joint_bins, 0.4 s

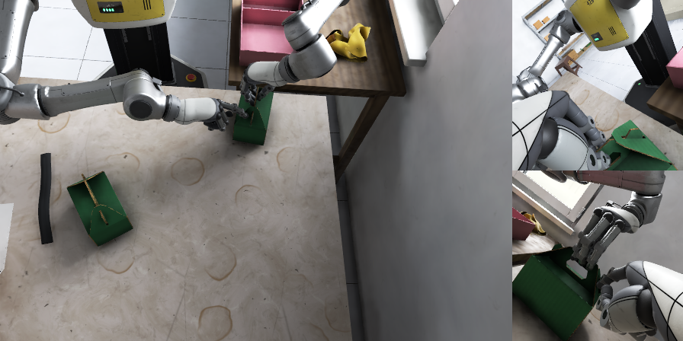R joints 72 29 -68 108 61 -31 19, 566 207 76, 7 47 -88, 14 87 48, 0, tips 27 85 101, 29 118 131, 5 44 71, -11 41 64. L joints 69 81 -52 106 140 -88 -76, 510 309 120, -2 -8 -100, 49 87 -8, 0, tips 17 -42 134, 24 -57 136, 6 -55 134, -11 -53 132. Torso joints 448. Base. Camera 1163 76 944, -45 19 -87, 23 97 9

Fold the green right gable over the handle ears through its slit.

129 130 128 128 131 129 127 0 128 128 128 130 128 128 128 128 128 128 128 128 128 128 128 128 128 128 128 0 128 136 132 129 122 131 128 127 128 129 127 129 128 128 128 128
